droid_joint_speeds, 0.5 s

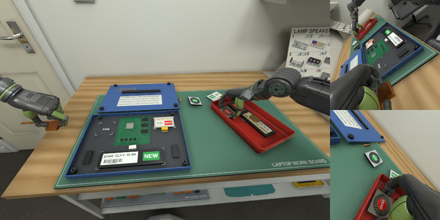R joints 104 77 -103 111 81 -54 21, 484 -330 813, 1 0 -100, 95 30 1, 51, tips 15 12 124, 24 79 125, 6 79 125, -10 43 56, -22 42 51. L joints 76 65 -59 86 118 -94 -67, 442 321 853, 0 -1 -100, 6 100 -1, 19, tips 16 -23 107, 17 -69 108, 6 -45 63, -10 -43 56, -22 -42 51. Torso joints 231. Base. Head -7 43. Camera 104 -10 1206, 72 -9 -68, -12 -99 0

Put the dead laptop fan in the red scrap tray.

[-0.02, -0.01, 0.00, -0.01, -0.01, 0.01, 0.00, 0.62, 0.000, 0.000, 0.000, 0.000, 0.000, 0.000, 0.000, 0.000, 0.000, 0.000, 0.000, 0.000, 0.000, 0.000, 0.000, 0.00, 0.00, 0.00, 0.00, 0.00, 0.00, 0.00, 0.96, 0.000, 0.000, 0.000, 0.000, 0.000, 0.000, 0.000, 0.000, 0.000, 0.000, 0.000, 0.000, 0.000, 0.000, 0.000, 0.000, 0.000, 0.000, 0.000, 0.00, 0.00]
